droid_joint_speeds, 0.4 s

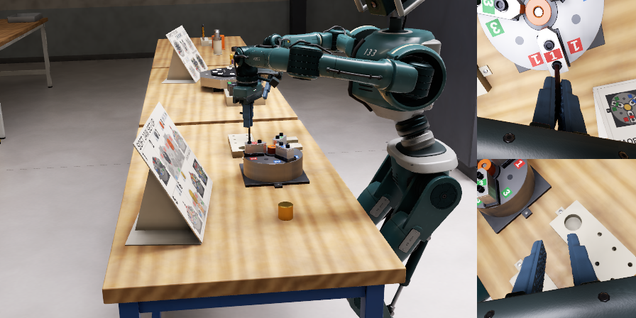R joints 103 91 -101 119 -66 60 -37, 402 -302 199, 31 55 -77, 86 -50 -1, 26. L joints 102 7 -100 79 103 -85 -143, 477 -24 175, 1 1 -100, 54 84 1, 6. Torso joints 371. Base. Camera 671 1836 692, -8 -94 -32, -100 9 -2

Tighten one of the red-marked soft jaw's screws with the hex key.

[0.00, 0.00, 0.00, 0.00, 0.00, 0.00, 0.00, 0.76, -0.04, -0.01, 0.05, -0.01, -0.04, -0.04, -0.75, 1.00, 0.000, 0.000, 0.000, 0.000]
